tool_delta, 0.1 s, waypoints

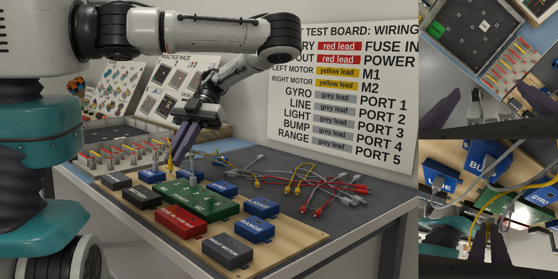R -85 268 859, -39 61 -69, 87 1 -49, 10. L -353 33 1165, 0 100 0, 100 0 -4, 128. Base. Camera 364, 0 25 97, 100 0 0

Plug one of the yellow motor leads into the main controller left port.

R506500505500501500490 L500499500 B500500500
